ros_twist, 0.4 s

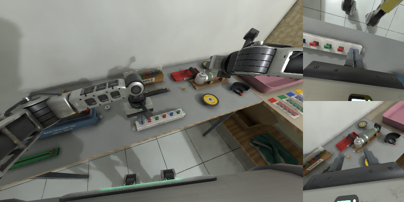R 476 -329 263, 77 -27 -57, -33 -95 0, 60. L 343 17 72, -17 -4 -99, -21 98 0, 4. Base. Head -6 52. Camera 115 -8 517, 61 -6 -79, -10 -99 0

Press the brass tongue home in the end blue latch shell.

right_twist: {linear: {x: 0.000, y: 0.000, z: 0.000}, angular: {x: 0.00, y: 0.00, z: 0.00}}
right_gripper: {position: 0.060}
left_twist: {linear: {x: 0.000, y: 0.000, z: -0.007}, angular: {x: 0.00, y: 0.00, z: 0.00}}
left_gripper: {position: 0.000}
cmd_vel: {linear: {x: 0.000, y: 0.000}, angular: {z: 0.000}}
head: {pan: 0.00, tilt: 0.00}
